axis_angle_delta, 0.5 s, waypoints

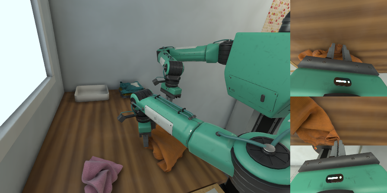R 424 -160 882, 0 1 -100, 32 -95 0, 3. L 569 -4 795, -14 2 -99, -14 -99 1, 25. Base. Camera 697 457 1227, -21 -89 -41, -98 19 8

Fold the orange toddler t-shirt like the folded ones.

right position: 0.0 0.0 0.0; rotation: -0.96 0.18 0.19 0.1; gripper: 0.1
left position: 0.0 0.1 -0.3; rotation: 0.53 0.85 -0.02 0.1; gripper: 1.2
base: 0.0 0.0 0.0
